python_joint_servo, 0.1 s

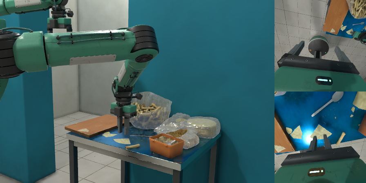R joints 98 43 -126 95 -86 60 -128, 600 -289 786, -1 0 -100, -6 -100 0, 24. L joints 113 23 -92 90 -69 98 -112, 575 57 1146, 0 0 -100, 0 -100 0, 110. Torso joints 593. Camera -469 -1044 1237, 82 53 -20, 54 -84 2
right.servo_j([1.713, 0.759, -2.195, 1.652, -1.495, 1.046, -2.241])
right.gripper.move(0.024)
left.servo_j([1.979, 0.406, -1.597, 1.572, -1.196, 1.702, -1.955])
left.gripper.move(0.110)
torso.move(0.593)

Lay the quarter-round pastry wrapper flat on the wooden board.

right.servo_j([1.708, 0.757, -2.196, 1.648, -1.498, 1.037, -2.241])
left.servo_j([1.980, 0.405, -1.596, 1.571, -1.195, 1.704, -1.955])
